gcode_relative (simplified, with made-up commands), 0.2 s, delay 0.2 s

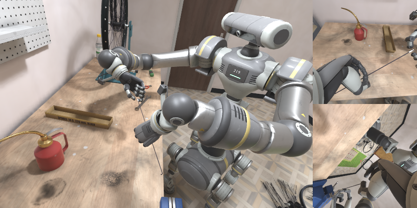R 599 -172 1088, 35 90 -27, -86 20 -46, 4, tips 14 27 91, 15 52 91, 5 36 62, -9 34 55, -18 33 50. L 645 -54 1045, -59 -32 -74, -79 42 45, 0, tips 14 -33 90, 17 -43 92, 5 -37 57, -8 -34 51, -18 -34 47. Camera 938 215 1413, -64 -55 -54, -71 69 13

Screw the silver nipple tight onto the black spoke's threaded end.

T1 G91 G1 X0.0 Y-0.3 Z-1.4 A-9.8 B-20.3 C8.3 S4.2
